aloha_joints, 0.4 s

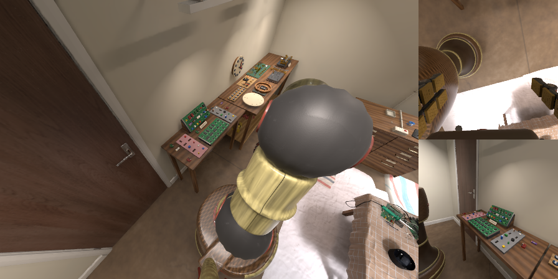R joints 71 -19 33 114 0 53 -71, 150 -349 433, 0 0 -100, 0 -100 0, 132. Torso joints 377. Base. Camera 27 148 1059, 46 -38 -80, -64 -77 0
[1.241, -0.336, 0.573, 1.985, -0.001, 0.919, -1.240, 1.00, 0.377, 0.000, 0.000, 0.000]

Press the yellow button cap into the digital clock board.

[1.242, -0.333, 0.573, 1.983, -0.001, 0.920, -1.241, 1.00, 0.377, 0.014, -0.056, 0.024]
